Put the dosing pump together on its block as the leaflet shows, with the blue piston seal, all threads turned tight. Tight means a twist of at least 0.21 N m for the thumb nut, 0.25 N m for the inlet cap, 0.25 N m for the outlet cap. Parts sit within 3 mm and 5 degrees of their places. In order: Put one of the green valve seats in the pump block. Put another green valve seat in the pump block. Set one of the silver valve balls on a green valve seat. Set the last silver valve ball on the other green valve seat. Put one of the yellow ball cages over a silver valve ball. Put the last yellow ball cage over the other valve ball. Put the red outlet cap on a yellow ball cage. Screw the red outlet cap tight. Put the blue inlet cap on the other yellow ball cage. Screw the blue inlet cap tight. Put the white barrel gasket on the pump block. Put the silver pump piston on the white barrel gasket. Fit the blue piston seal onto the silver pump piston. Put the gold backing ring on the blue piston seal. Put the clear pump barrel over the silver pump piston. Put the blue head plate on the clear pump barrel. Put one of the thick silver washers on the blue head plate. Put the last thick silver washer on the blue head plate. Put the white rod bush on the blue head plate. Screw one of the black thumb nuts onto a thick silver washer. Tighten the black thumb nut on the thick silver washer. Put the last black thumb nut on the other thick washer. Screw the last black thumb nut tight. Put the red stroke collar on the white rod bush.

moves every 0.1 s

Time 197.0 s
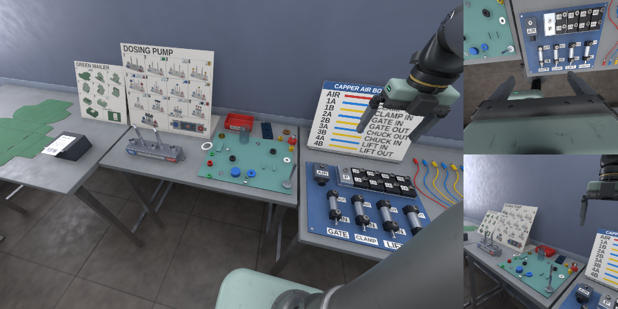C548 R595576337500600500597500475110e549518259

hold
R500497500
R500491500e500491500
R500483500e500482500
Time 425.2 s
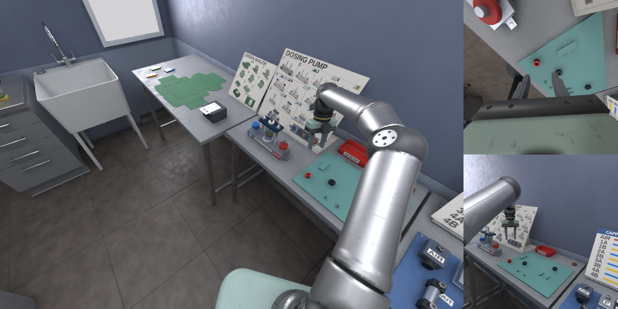C548 R592645389506595470598500519044e587570318

R536531463483494496500
R535533464485494496500
R532533466487495496500
R528534471489496497500e513518499
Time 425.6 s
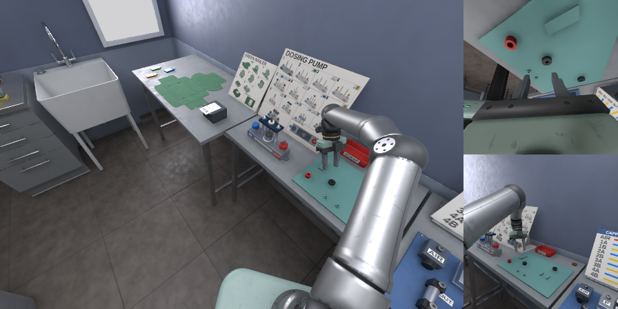C548 R608659373515585450596500528044e591577319

R519531480494497498500
R510525489
R503514496
R500505500500500500500
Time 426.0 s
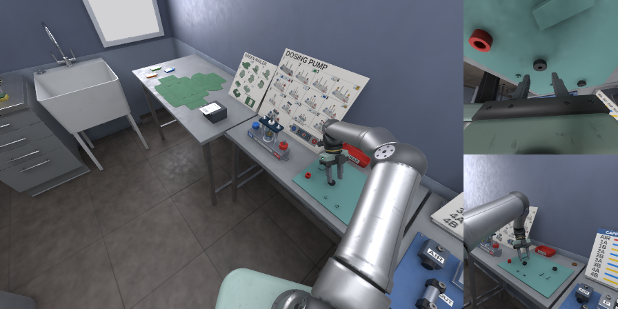C548 R613670367518582445595500530044e595582318

hold
hold
hold
R500506500
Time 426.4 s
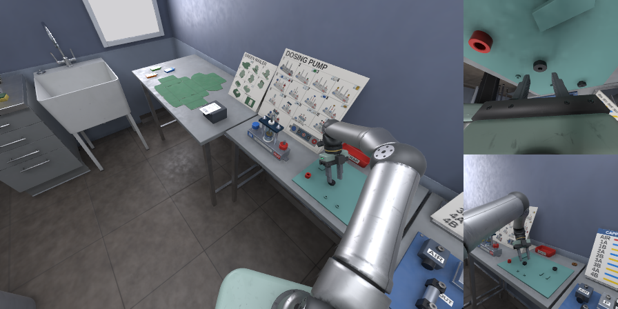C548 R613671367517582445595500530044e595582318

R500511500
R500512500
R500509500
R500506500
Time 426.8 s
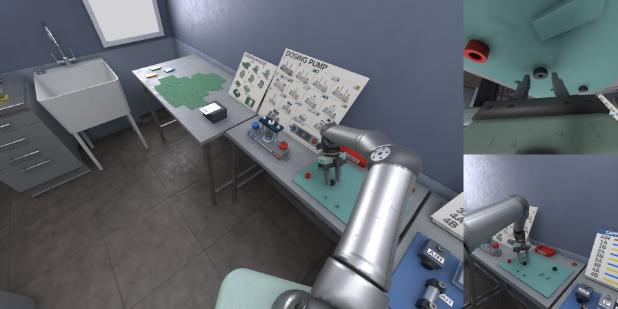C548 R613675367517582445595500530044e595585319

R500503500
R500501500
R500501500500500500480
hold
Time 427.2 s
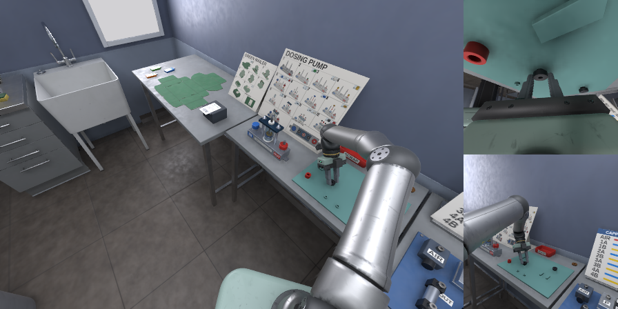C548 R613676367517582445595500530029e595585319

hold
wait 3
R500493500
R499485502500499500500
R492476509500496500500
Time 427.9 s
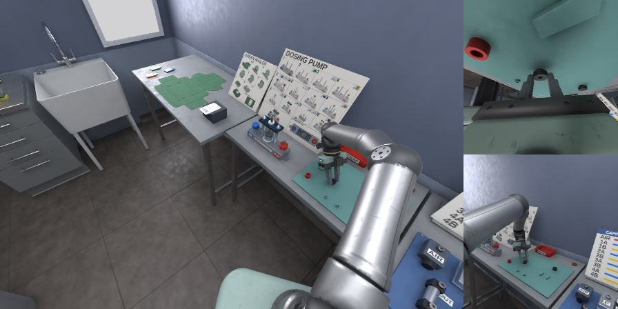C548 R613673367518582446595500531029e595583319

R484469517500491500500e487487504
R477467525500483500500e481487507
R473467530500477500500
R470470533500474500500
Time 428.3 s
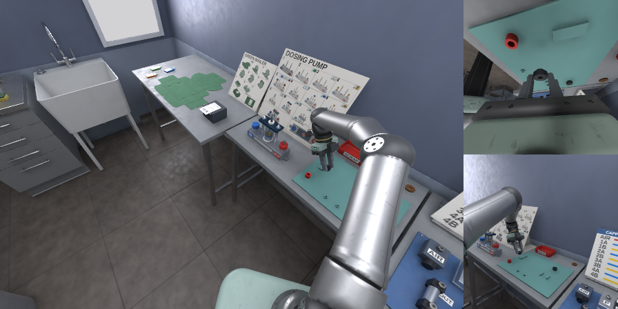C548 R604658378530582452585500553029e586577322

R470471533500473500500
R472474532500472499500
R472476532500472499500
R472478531500472500500e481491503
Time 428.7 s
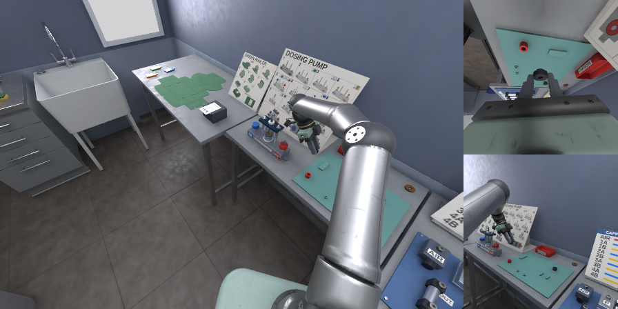C548 R591646392548582468555500584029e574571325

R472479531500472500500e484491501
R473480530500472500500e485491501
R472480531500472500500e485491500
R472480532500472500500e486493500
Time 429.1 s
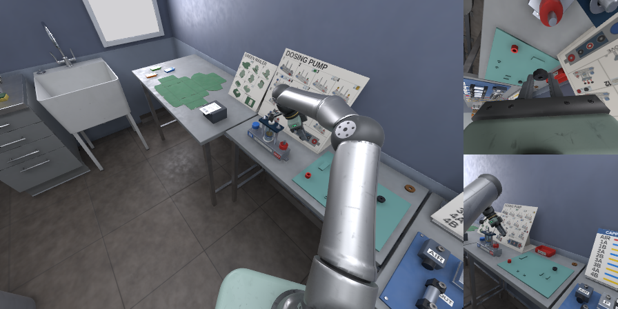C548 R578637406557582491514501599029e567568326

R471481532501472500500e488494500
R469482533501472500500e488496501
R468482534500472500500
R466482537500472500500
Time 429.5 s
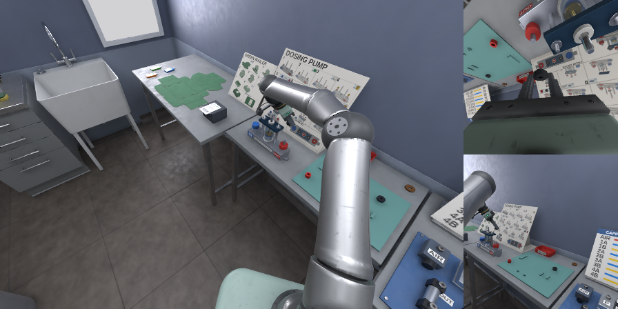C548 R566630419556582513477500597029e561566327

R464483539501472500500
R462487540501474500500
R463493539500477500500
R469504533500486500500
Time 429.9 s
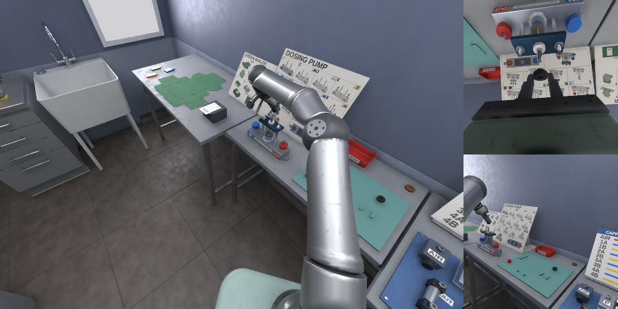C548 R548623439544582536436501577029e551572332

R478515524
R488522513501499500500
R496522504
R501514500
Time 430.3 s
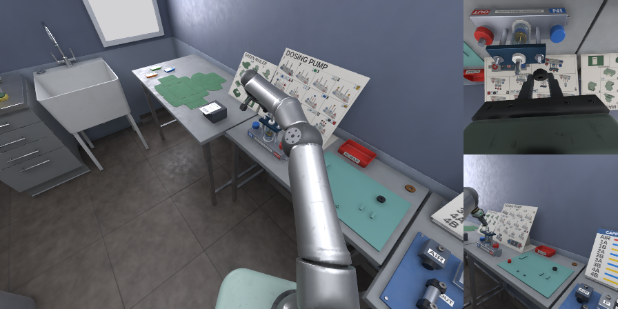C548 R542630445543582539433500574029e544581336

hold
R500501500
hold
hold
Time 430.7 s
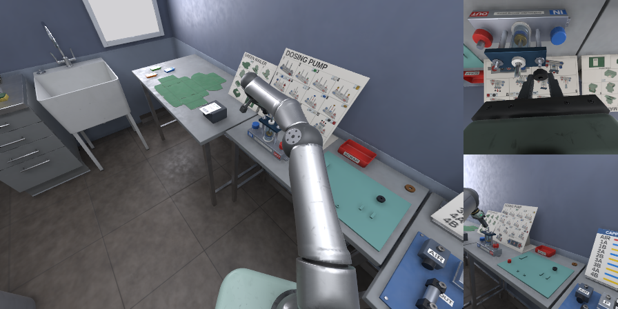C548 R542632445543582539433500574029e544582336

R500503500
R501505500
R501506500
R500504500
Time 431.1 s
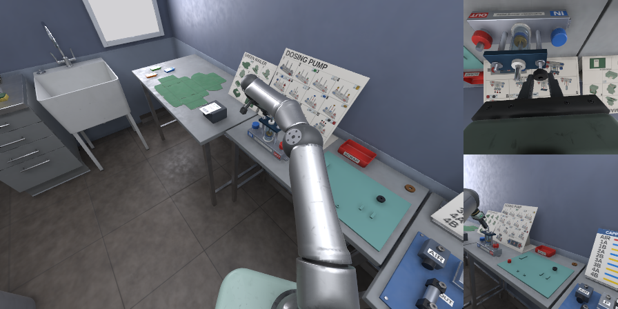C548 R542634445543582539433500574029e544582336

R499503500
R500503500
R500502500
hold
hold
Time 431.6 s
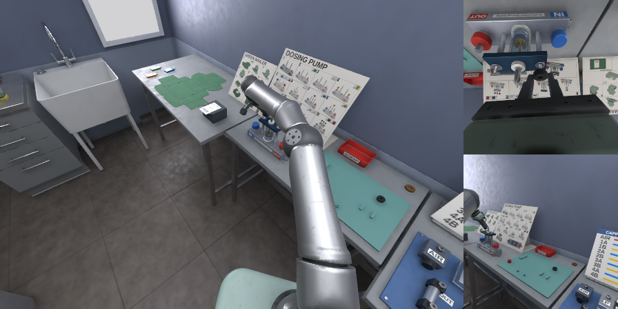C548 R542635445543582539433500574029e544583336

R500503500e503503501
R500505500e503504502
R500505500
R500503500
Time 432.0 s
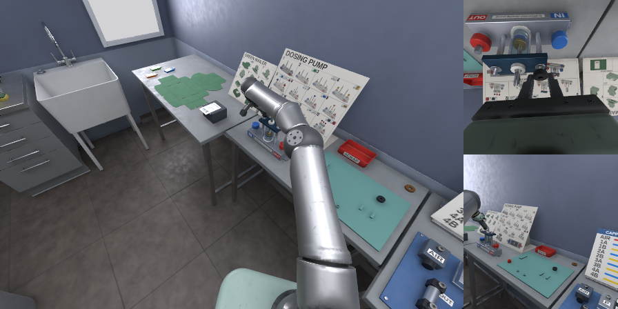C548 R542637445543582539433500574029e545584337

R500502500
hold
hold
R500500500500500500510
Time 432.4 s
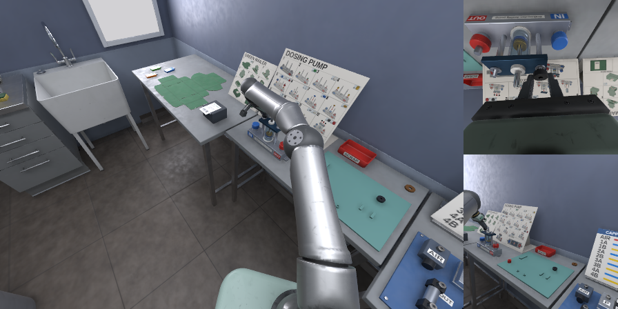C548 R542637445543582539433500574029e545584337

R500500500500500500505
hold
hold
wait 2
R499500495
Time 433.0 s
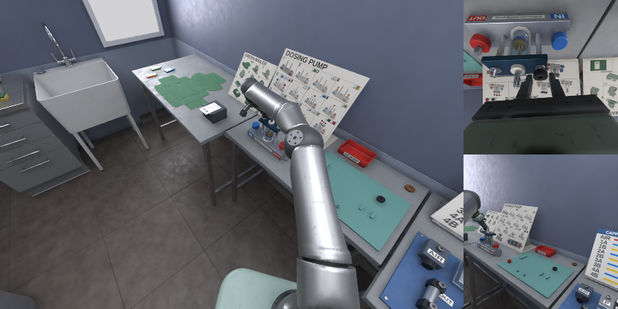C548 R542637445543582539433500574034e545584337

R499500492
R506500499
R513500509
R509500512
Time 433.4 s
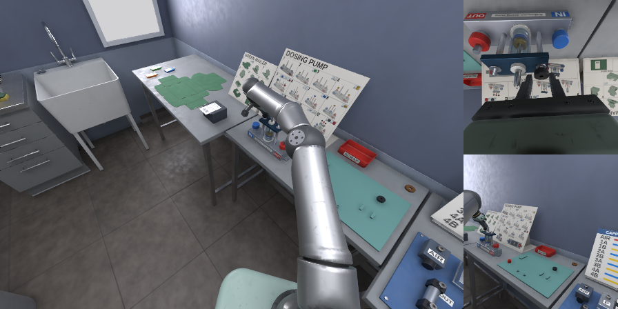C548 R544638446542582539433499574034e546584337

R499500509
R488500499
R486500490
R491500487
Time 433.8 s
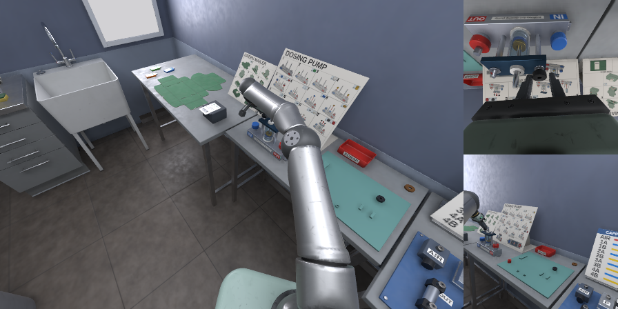C548 R540638445543582539433500574034e544585337

R501500490
R513501501
R515501511
R509500513
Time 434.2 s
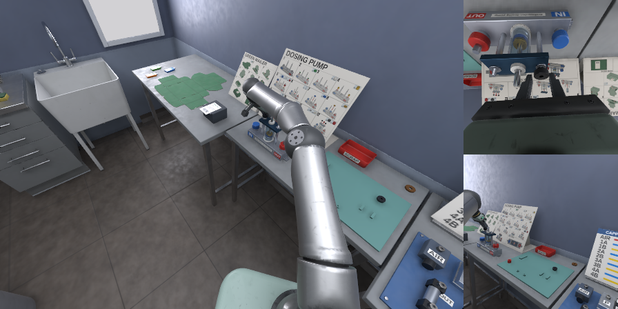C548 R544638446542582539433500574034e546584337

R499500509
R488501498
R485500489
R490500488
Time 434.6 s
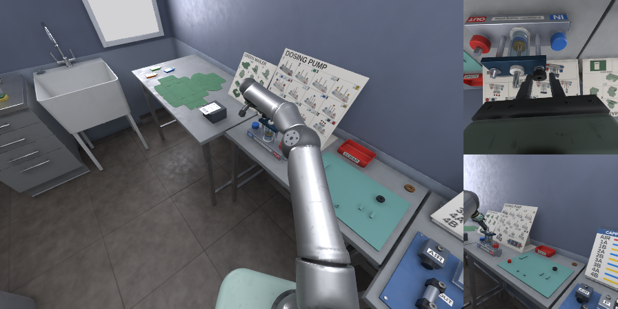C548 R540638445543582539433500574034e543584337

R501500491e515489496
R512500500
R515500510
R510500513
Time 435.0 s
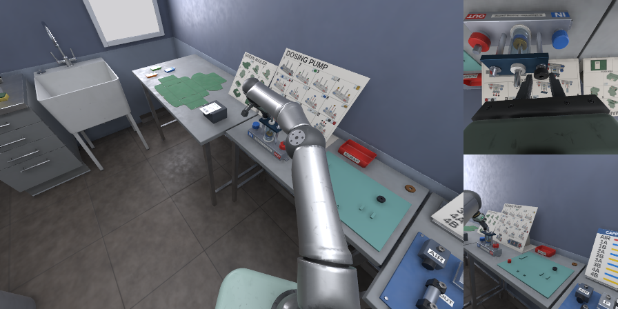C548 R544638446542582539433500574034e546584337

R499500509
R487500499
R485500490
R490500488
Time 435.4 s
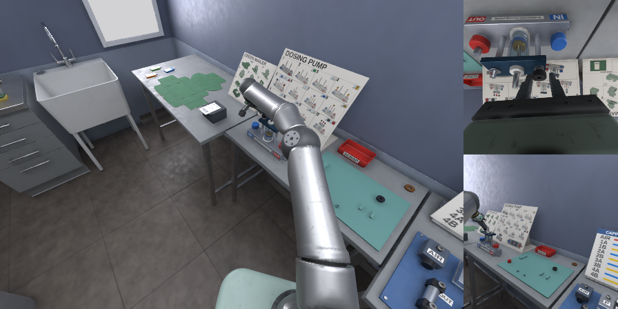C548 R540638445543582538433500574034e544585337

R501500490
R512500500
R515500510
R509501513
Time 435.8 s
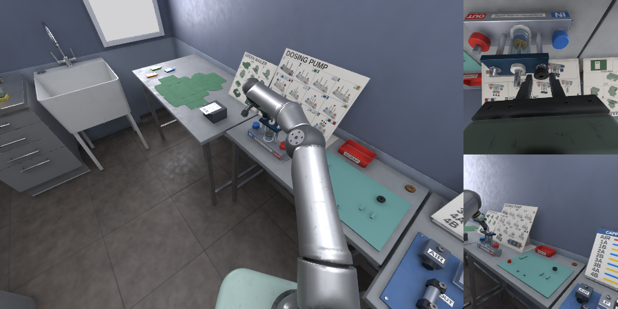C548 R544638446542582539433499574034e546584337

R499500509
R488500499
R485500490
R490500488
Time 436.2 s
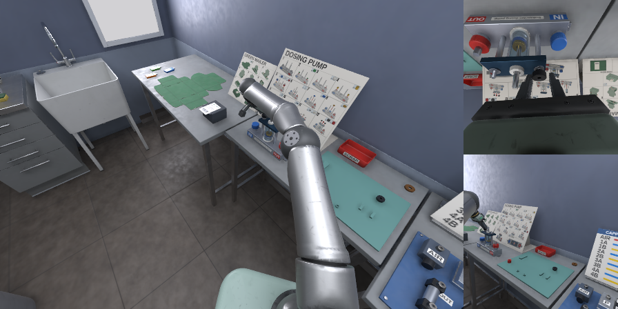C548 R540638445543582539433500574034e543585337

R501500490
R512500500
R515500510
R509501513
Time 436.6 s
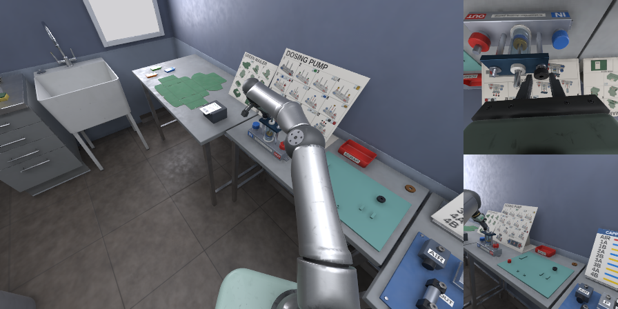C548 R544638446542582539433500574034e546583337

R499500509
R487500499
R485500489e506489498
R490500488
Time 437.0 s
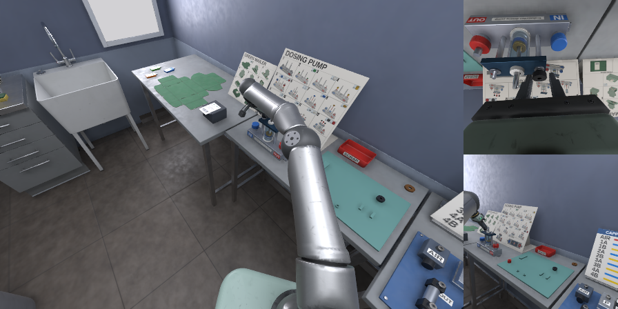C548 R540638445543582538433500574034e544585337

R501500491
R512500500
R515500510
R509501513
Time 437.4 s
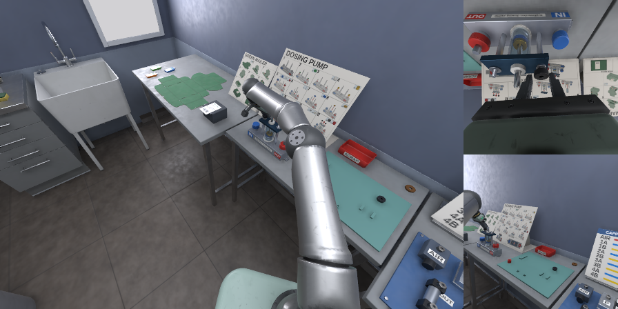C548 R543638446542582539433499574034e547584337

R499500509
R487500499
R485500490
R486500492
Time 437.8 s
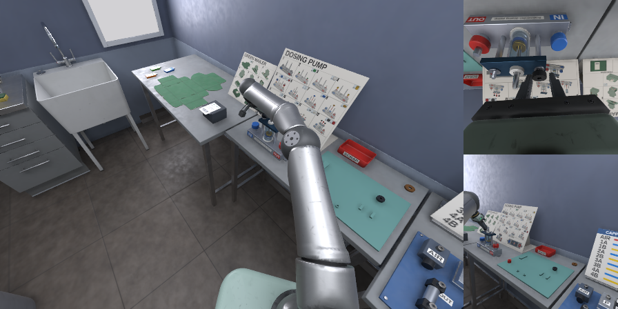C548 R540638445543582538433500574035e544585337

hold
hold
R497500501
hold
R498500500
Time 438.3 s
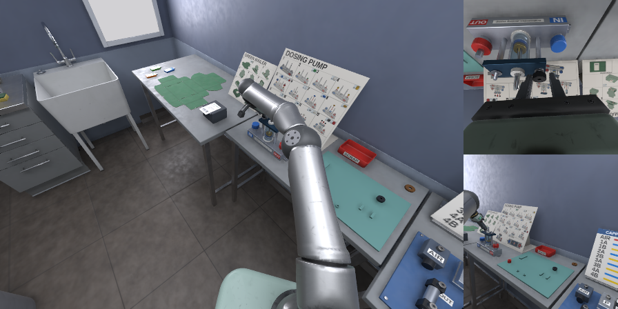C548 R540638445543582538433500575035e544584337

R501500497
R505500495
R513499501
R515500510
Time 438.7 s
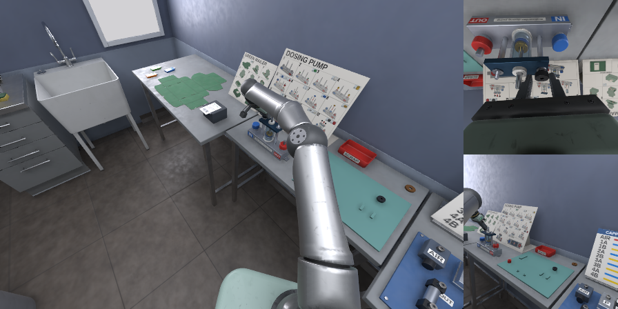C548 R542638444542582539433499574035e547582336

R509500513
R499500509
R488501499
R485501490
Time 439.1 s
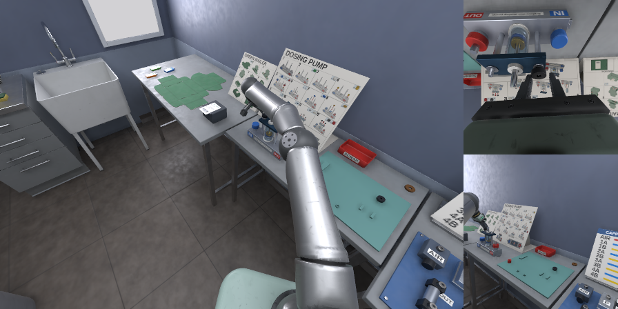C548 R542638446543582538433500574034e542587338

R490500487
R501500490
R512500500
R515501511
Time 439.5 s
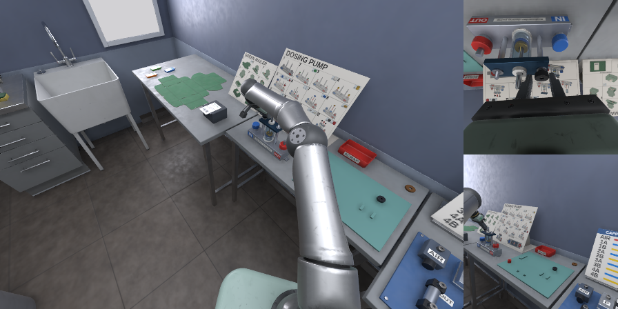C548 R543638445542582539433499574034e547582336

R510501513
R499500509
R487500499
R485500489e506489498
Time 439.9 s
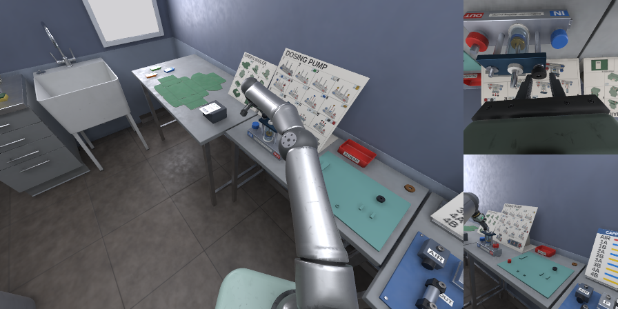C548 R543638447543582538433500574035e542587338

R490500487
R501500491
R512500501
R515500511
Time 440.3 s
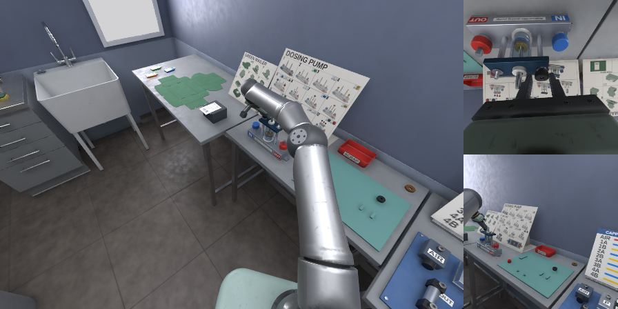C548 R543638445542582539433499574034e547582336

R509501512
R499501509
R487500499
R485500489
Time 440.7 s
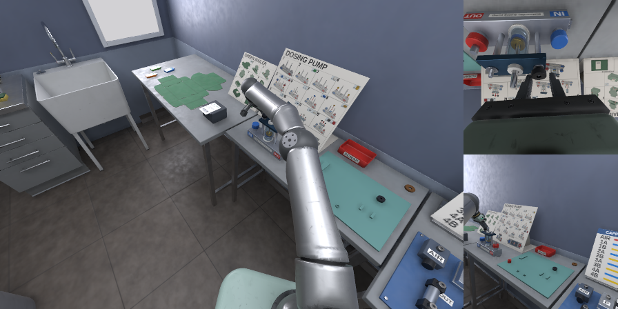C548 R543638447543582538433500574035e543587338

R490499487
R501500491
R512500501
R515500510
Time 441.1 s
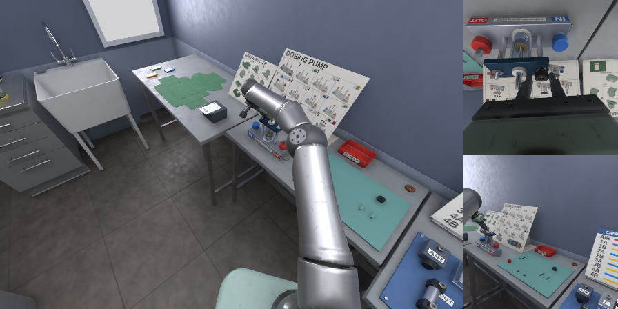C548 R542638444542582539433500574034e547582336

R509500513
R499500509
R487501498
R485500489
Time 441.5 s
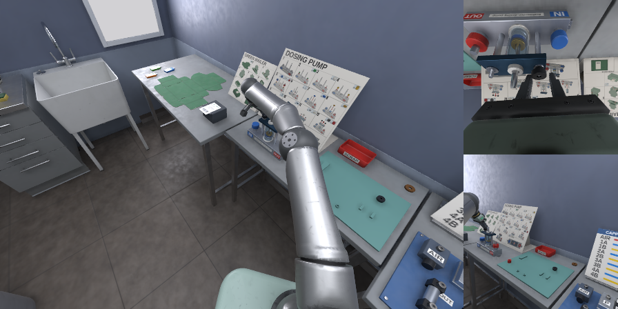C548 R542638446543582538433500574034e543587338

R491500488
R501500491
R512500501
R515500510
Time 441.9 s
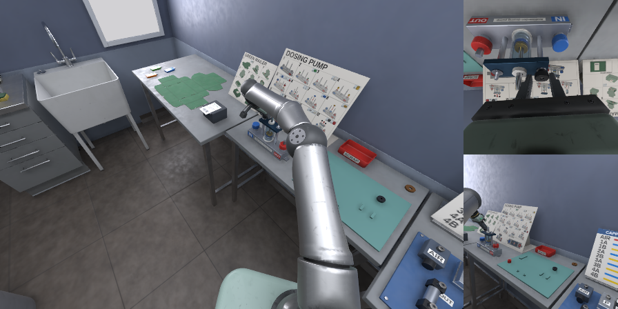C548 R543638445542582539433500574034e547582336

R509500513
R499500509
R488500498
R485500489e506489498
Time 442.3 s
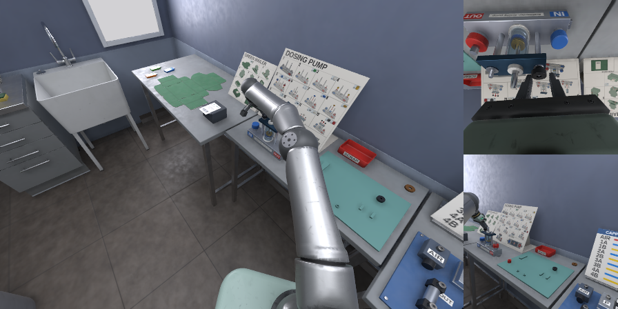C548 R542639446543582538433500574034e542586338

R491500488
R502500491
R512500500
R515500510
